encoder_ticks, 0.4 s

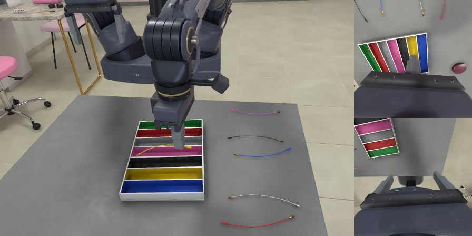R joints -39 20 -12 95 -14 75 32, 409 -82 263, 0 0 -100, 0 -100 0, 110. L joints -11 61 -7 46 -14 76 91, 650 146 119, 0 0 -100, 98 -18 0, 0. Torso joints 493. Camera 1102 231 508, -80 -15 -58, -13 99 -8
1604,2277,1908,3129,1888,2903,2411,110,1925,2741,1972,2572,1884,2915,3084,0,493

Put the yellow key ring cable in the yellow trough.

1604,2277,1908,3129,1888,2903,2411,110,1921,2748,1955,2574,1901,2907,3211,0,493
